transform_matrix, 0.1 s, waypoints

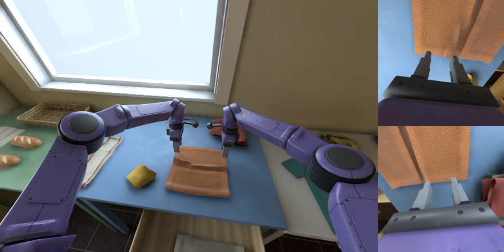R 592 -95 902, -14 1 -99, 99 1 -14, 44. L 588 139 902, -15 -2 -99, -99 -2 15, 44. Base. Head 9 41. Camera 133 13 1453, 74 11 -66, 15 -99 0
right matrix: -0.011 0.989 -0.145 0.592 1.000 0.012 0.005 -0.095 0.007 -0.145 -0.989 0.902; gripper: 0.044
left matrix: 0.019 -0.989 -0.148 0.588 -1.000 -0.016 -0.021 0.139 0.019 0.148 -0.989 0.902; gripper: 0.044
base: 0.000 0.000 0.000
head: 0.151 0.721

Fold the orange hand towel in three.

right matrix: -0.009 0.998 -0.060 0.623 1.000 0.009 0.002 -0.094 0.002 -0.060 -0.998 0.888
left matrix: 0.015 -0.998 -0.063 0.619 -1.000 -0.015 -0.006 0.140 0.005 0.063 -0.998 0.888
base: 0.000 0.000 0.001
head: 0.142 0.720
